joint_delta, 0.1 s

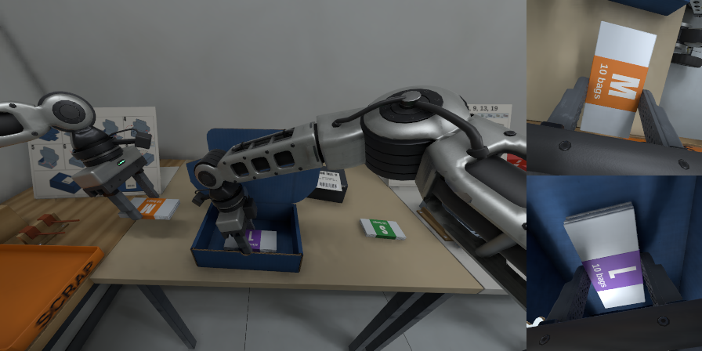R joints 105 -11 -116 74 110 -83 -12, 410 54 25, -1 -26 -96, 100 -1 0, 55. L joints 117 68 -111 105 113 -83 -56, 415 289 124, 0 -26 -97, -100 1 0, 55. Torso joints 269. Base. Camera 129 4 401, 83 4 -55, 5 -100 0

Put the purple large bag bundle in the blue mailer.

R495499499498497501501520 L501500500500501499500490 B500500500
